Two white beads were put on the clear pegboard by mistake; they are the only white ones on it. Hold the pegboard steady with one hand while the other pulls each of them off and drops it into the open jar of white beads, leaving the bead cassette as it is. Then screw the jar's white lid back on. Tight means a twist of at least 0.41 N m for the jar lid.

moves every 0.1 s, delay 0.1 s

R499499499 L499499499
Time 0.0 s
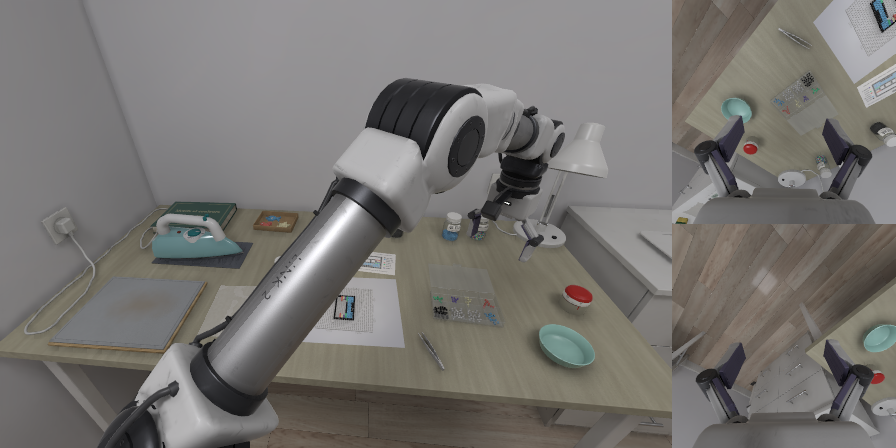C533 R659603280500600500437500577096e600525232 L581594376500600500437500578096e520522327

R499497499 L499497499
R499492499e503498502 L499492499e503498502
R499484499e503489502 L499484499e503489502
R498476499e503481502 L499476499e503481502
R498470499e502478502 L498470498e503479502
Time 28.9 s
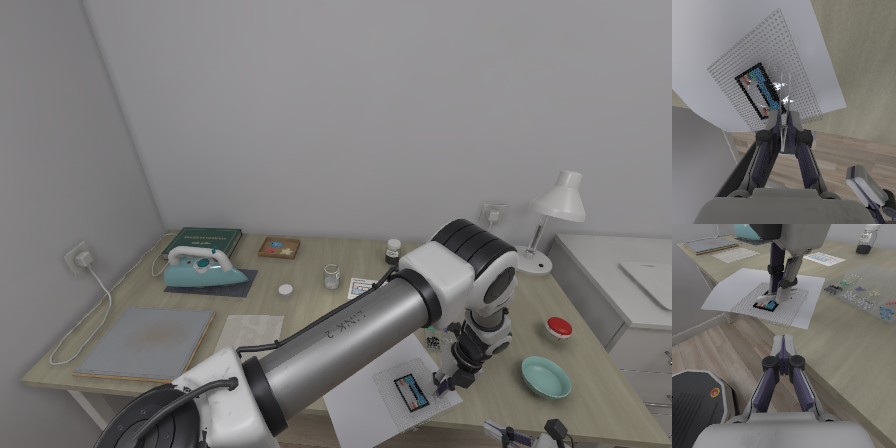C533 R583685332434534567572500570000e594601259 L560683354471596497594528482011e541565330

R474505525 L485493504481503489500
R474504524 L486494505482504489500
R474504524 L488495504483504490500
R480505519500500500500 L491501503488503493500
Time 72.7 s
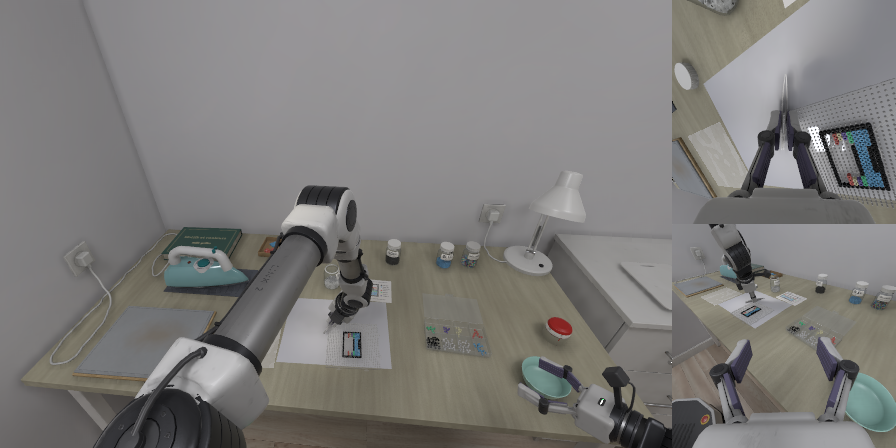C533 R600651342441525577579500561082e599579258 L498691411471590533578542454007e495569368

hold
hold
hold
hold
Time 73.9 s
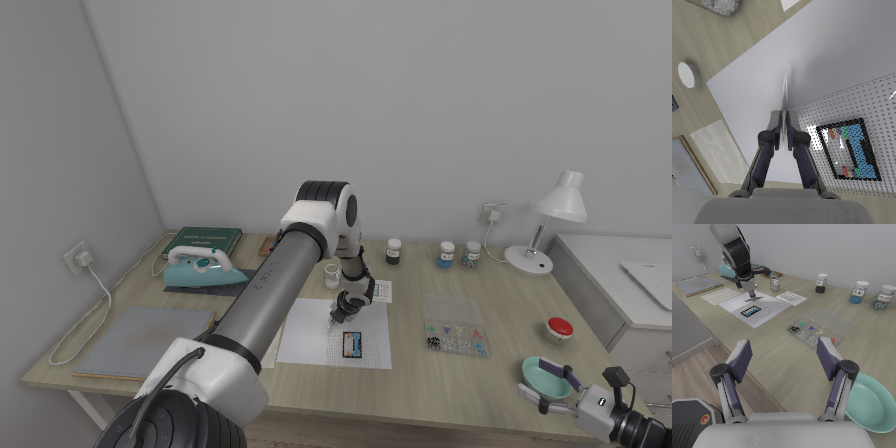C533 R600652342441525577579500561082e599579258 L500687409471590533578542454007e495567367

L538490468499487492500
L545497463498482490500
L548500461498480489500
L548501460498479489500
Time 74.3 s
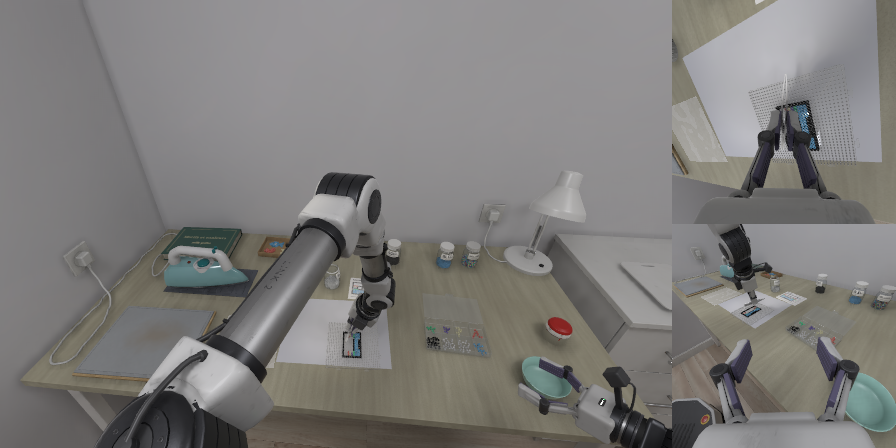C533 R600651342441525577579500561082e599579258 L514684398474593527589534468007e504561362

L548501459498479488500
L549501459498479488500
L549500460498479488500
L550500460498479488500
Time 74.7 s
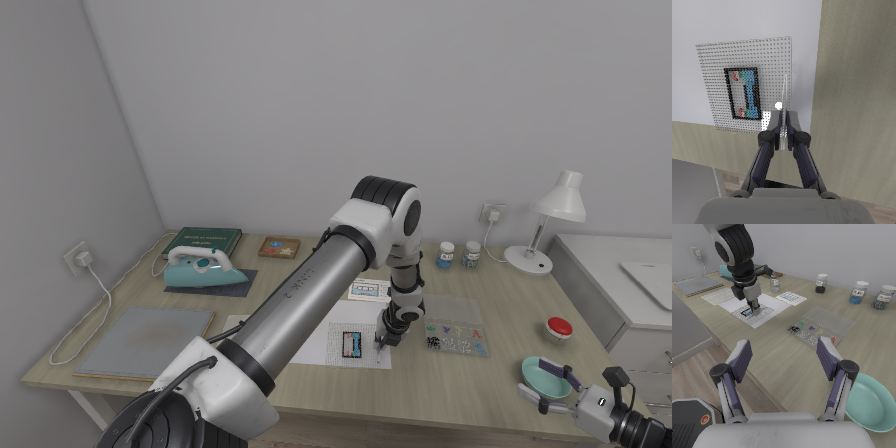C533 R600651342441525577579500561082e599579258 L532685384482596519598520492007e517559353

L550501460498479487500
L549501461497480488500
L544503463497481489500
L533507473498486491500
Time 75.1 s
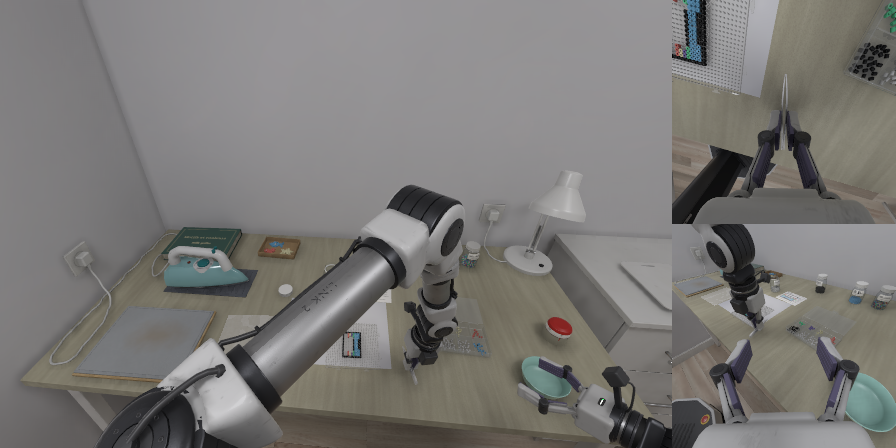C533 R600652342441525577579500561082e598579258 L551685370491599513598506518007e529559343

L519513484499492494500
L507516494
L501515497
L499511499
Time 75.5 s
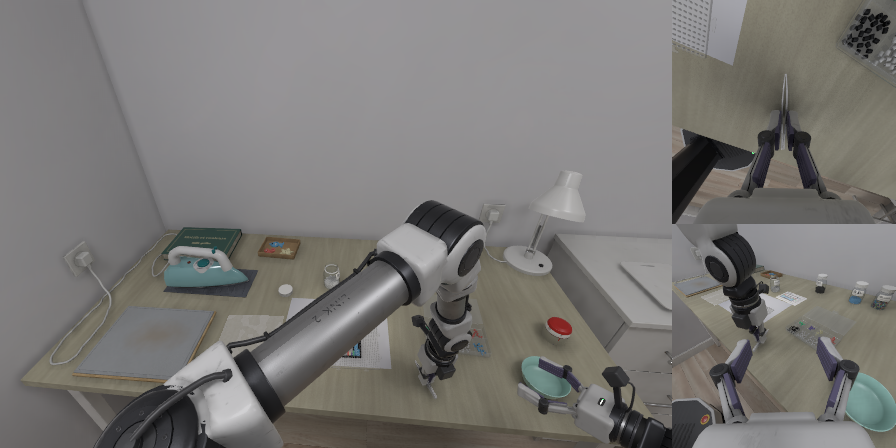C533 R600651342441525577579500561082e598579259 L558690364496599511596500528007e535563338

L499507499
L499503499
hold
hold
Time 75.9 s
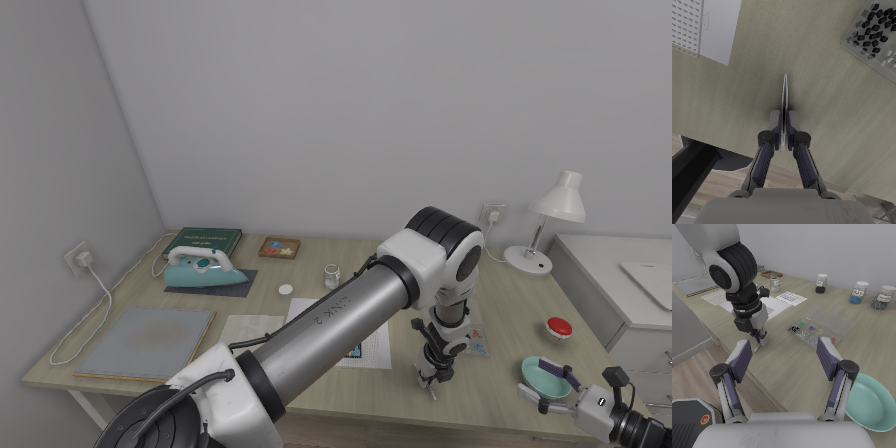C533 R600651342441525577579500561082e599579259 L558692365497599511596500528007e535566338

hold
hold
hold
hold
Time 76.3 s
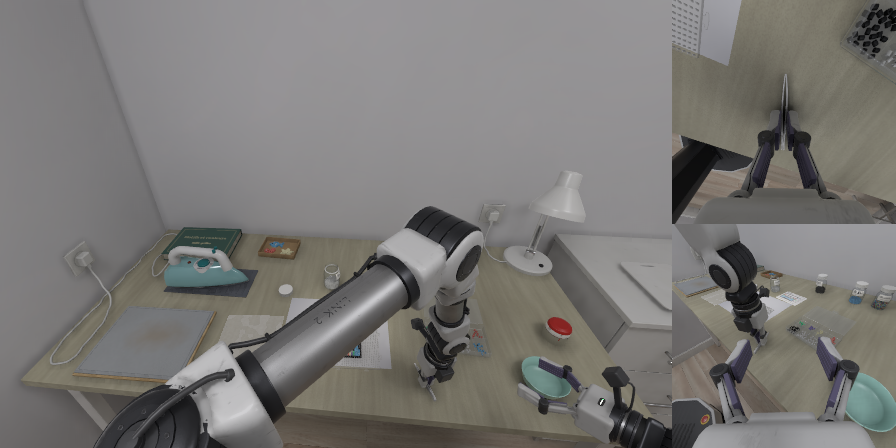C533 R600652342441525577579500561082e599579259 L558692364497599511596500528007e535565338

hold
hold
hold
hold
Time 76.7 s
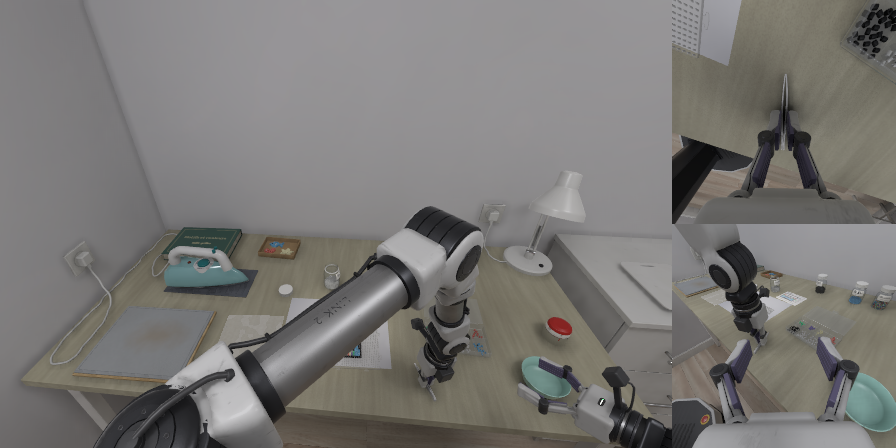C533 R600651342441525577579500561082e599579259 L558692364497599511596500528007e535566338

hold
hold
hold
hold
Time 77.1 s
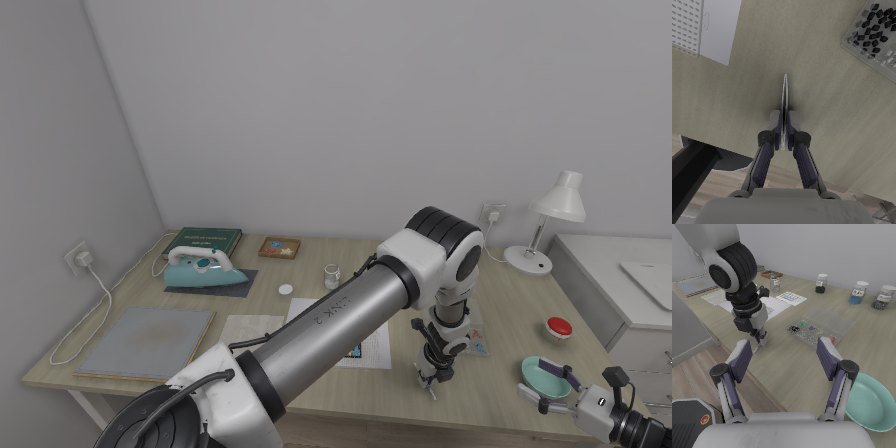C533 R600651342441525577579500561082e599579259 L558692364497599511596500528007e535566338

hold
hold
hold
hold
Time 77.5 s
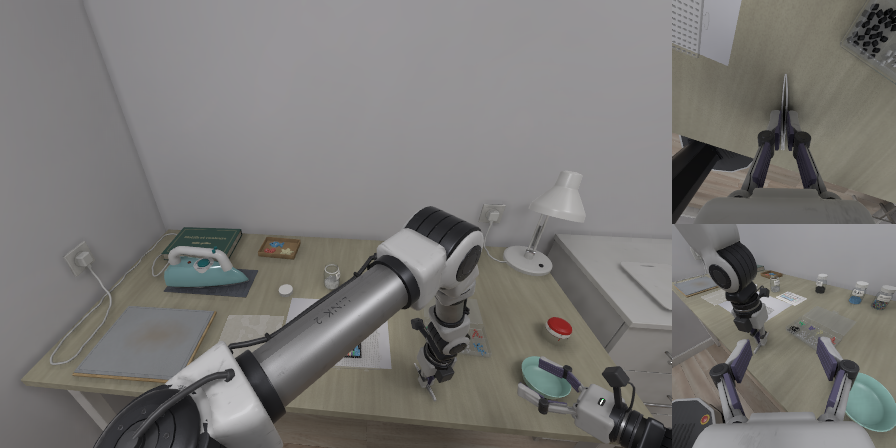C533 R600651342441525577579500561082e599579259 L558692364497599511596500528007e535566338

hold
hold
hold
hold
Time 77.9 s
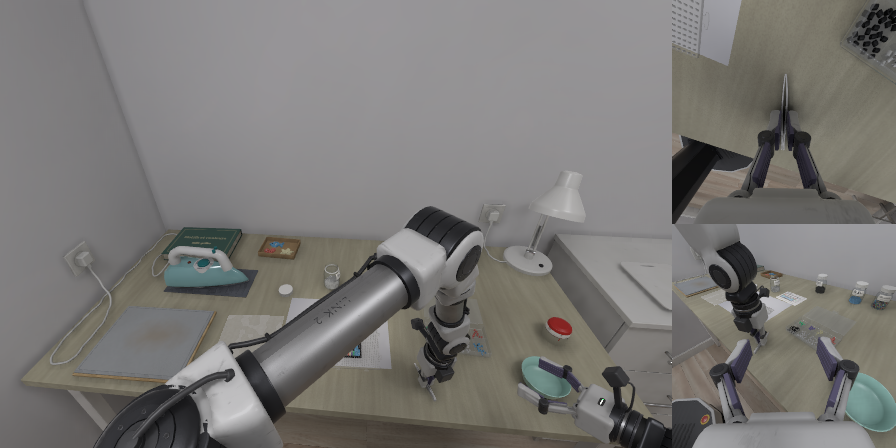C533 R600651342441525577579500561082e599579259 L558692364497599511596500528007e535566338

hold
hold
hold
hold
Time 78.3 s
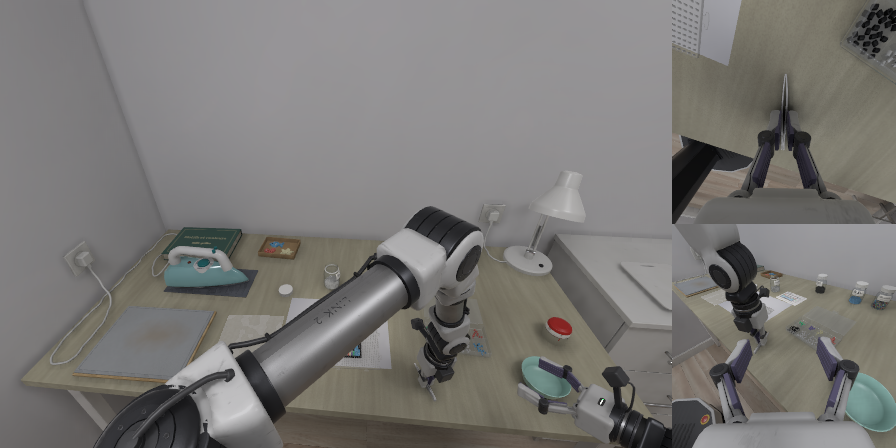C533 R600651342441525577579500561082e599579259 L558692364497599511596500528007e535566338

hold
hold
hold
hold
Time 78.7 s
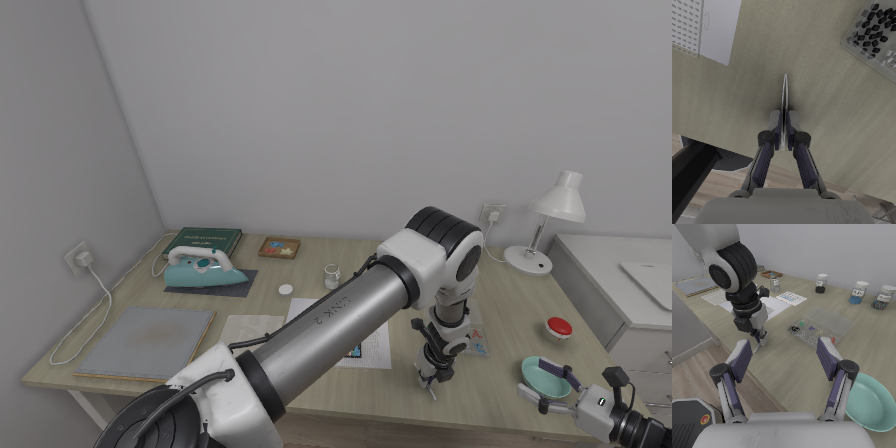C533 R600651342441525577579500561082e599579259 L558692364497599511596500528007e535566338

hold
hold
hold
hold
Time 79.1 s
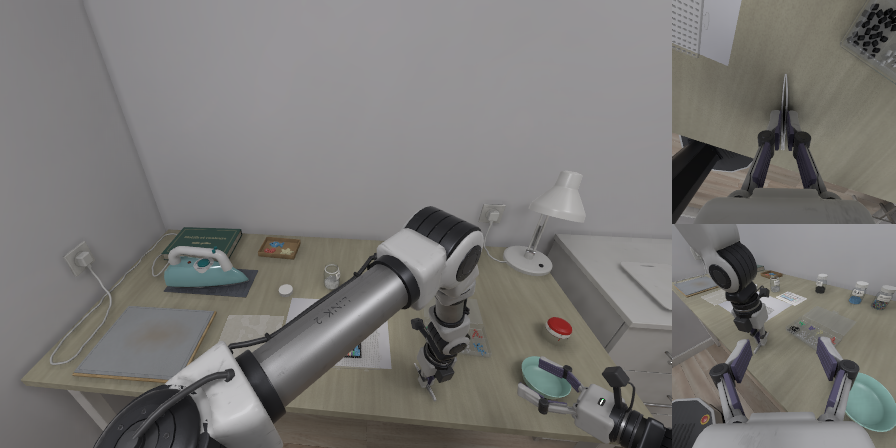C533 R600651342441525577579500561082e599579259 L558692364497599511596500528007e535566338

hold
hold
hold
hold
hold
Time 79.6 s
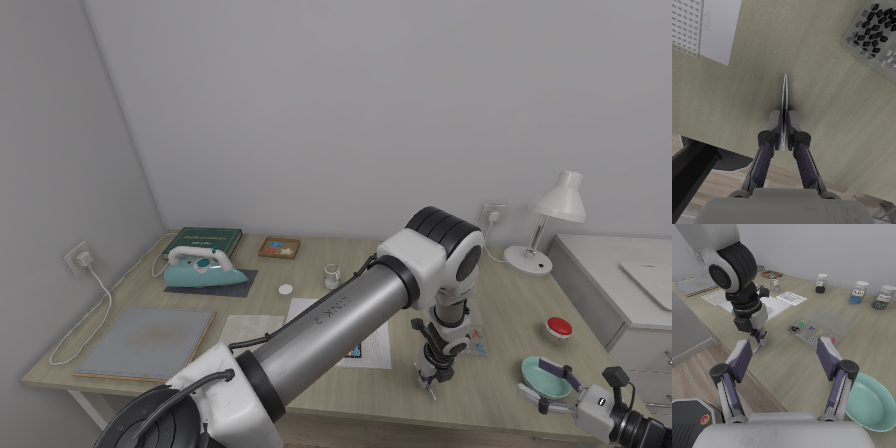C533 R600651342441525577579500561082e599579259 L558692364497599511596500528007e535566338

hold
hold
hold
hold
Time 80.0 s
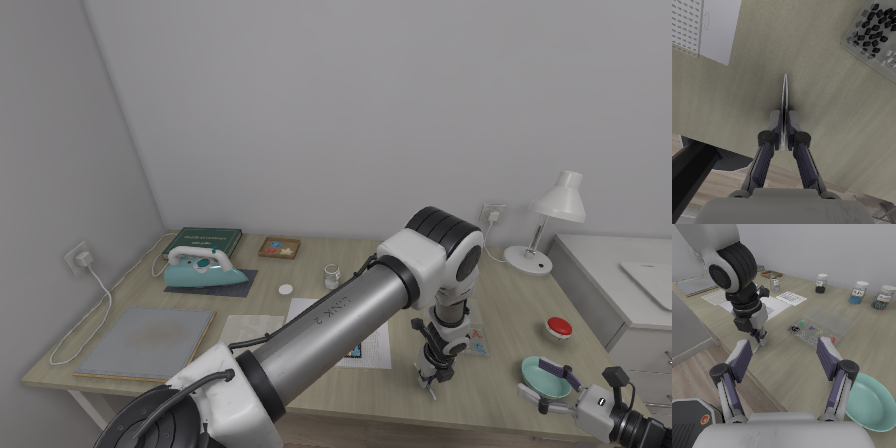C533 R600651342441525577579500561082e599579259 L558692364497599511596500528007e535566338

hold
hold
hold
hold
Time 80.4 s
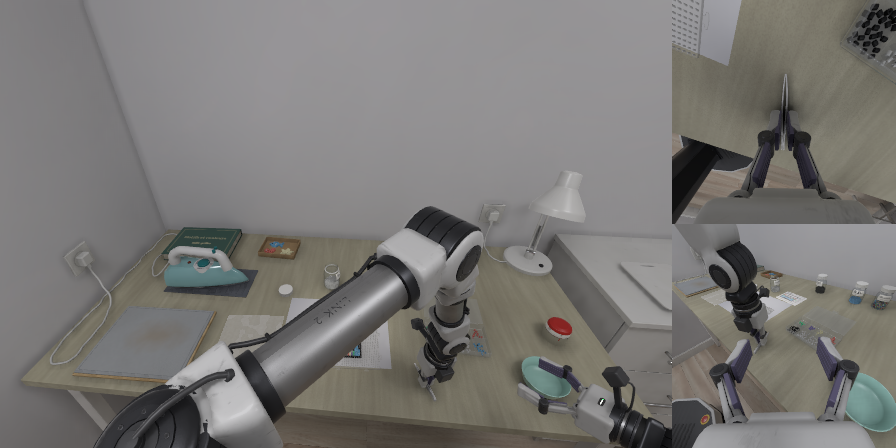C533 R600651342441525577579500561082e599579259 L558692364497599511596500528007e535566338

hold
hold
hold
hold
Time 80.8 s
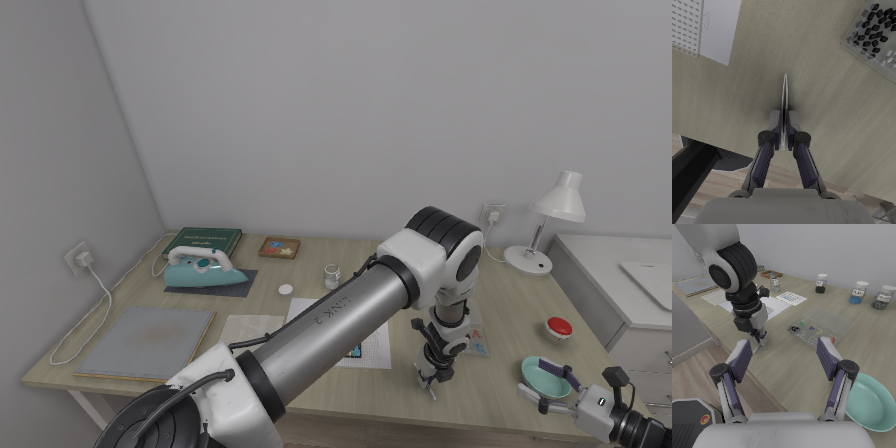C533 R600651342441525577579500561082e599579259 L558692364497599511596500528007e535566338

hold
hold
hold
L500501499500500500519
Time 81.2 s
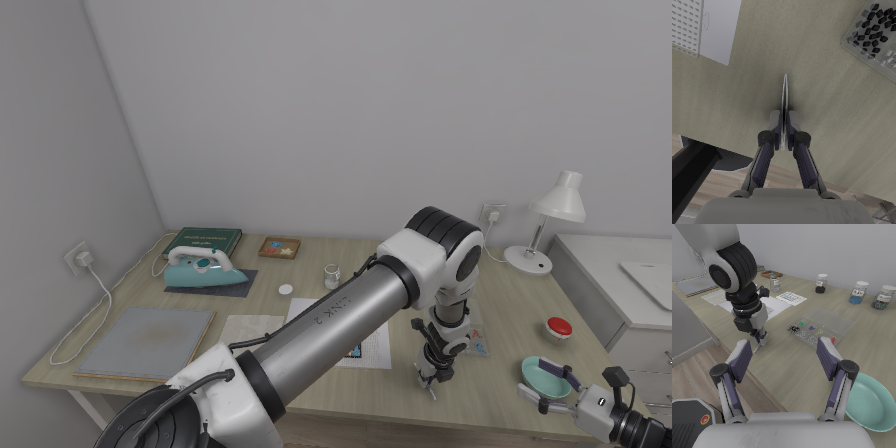C533 R600651342441525577579500561082e599579259 L558692364497599511596500528007e535566338

hold
L500500499
hold
hold
